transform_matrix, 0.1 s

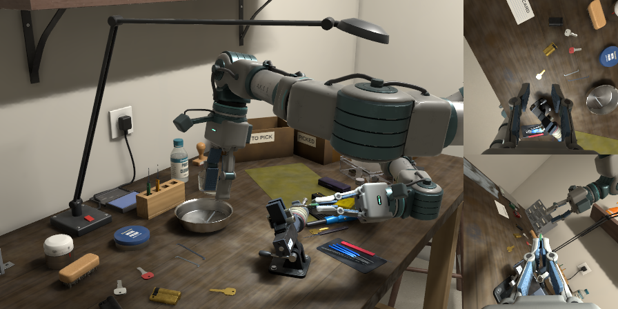R 410 204 1046, 84 54 4, 28 -50 82, 3. L 590 294 1094, 13 17 -98, 78 -62 -1, 40. Base. Camera 226 1112 1471, 36 -87 -33, -93 -37 -1
right matrix: -0.462 0.283 0.841 0.410 0.677 -0.500 0.540 0.204 0.574 0.818 0.039 1.046; gripper: 0.003
left matrix: 0.607 0.785 0.125 0.590 0.767 -0.619 0.168 0.294 0.209 -0.006 -0.978 1.094; gripper: 0.040
base: 0.000 0.000 0.000

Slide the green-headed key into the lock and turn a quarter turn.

right matrix: -0.315 0.315 0.895 0.403 0.618 -0.648 0.445 0.193 0.720 0.694 0.009 1.046; gripper: 0.000
left matrix: 0.605 0.785 0.134 0.592 0.766 -0.620 0.171 0.295 0.217 -0.001 -0.976 1.094
